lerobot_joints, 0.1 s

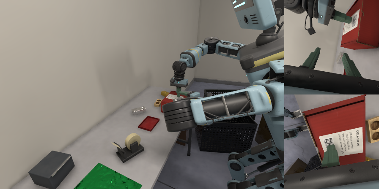R joints 132 29 -116 98 100 -70 -25, 515 -142 114, 0 0 -100, 100 -2 0, 0. L joints 108 31 -120 135 -28 -79 19, 452 16 171, 85 -51 -11, -13 1 -99, 60. Torso joints 393. Base. Camera 247 804 565, 47 -78 -41, -87 -49 -7
{"right_j1.pos": 131.6, "right_j2.pos": 29.2, "right_j3.pos": -116.1, "right_j4.pos": 98.1, "right_j5.pos": 100.1, "right_j6.pos": -69.7, "right_j7.pos": -24.7, "right_grip.pos": 0, "left_j1.pos": 108.0, "left_j2.pos": 30.9, "left_j3.pos": -119.6, "left_j4.pos": 135.4, "left_j5.pos": -28.1, "left_j6.pos": -79.2, "left_j7.pos": 19.4, "left_grip.pos": 55, "t1.pos": 393.5, "forward.pos": 0.0, "left.pos": 0.0, "turn_left.pos": 0.0}

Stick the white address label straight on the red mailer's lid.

{"right_j1.pos": 131.8, "right_j2.pos": 29.3, "right_j3.pos": -117.8, "right_j4.pos": 100.1, "right_j5.pos": 99.6, "right_j6.pos": -67.9, "right_j7.pos": -23.2, "right_grip.pos": 0, "left_j1.pos": 107.9, "left_j2.pos": 30.9, "left_j3.pos": -119.6, "left_j4.pos": 135.3, "left_j5.pos": -28.1, "left_j6.pos": -79.1, "left_j7.pos": 19.5, "left_grip.pos": 55, "t1.pos": 393.9, "forward.pos": 0.1, "left.pos": -0.1, "turn_left.pos": 0.0}
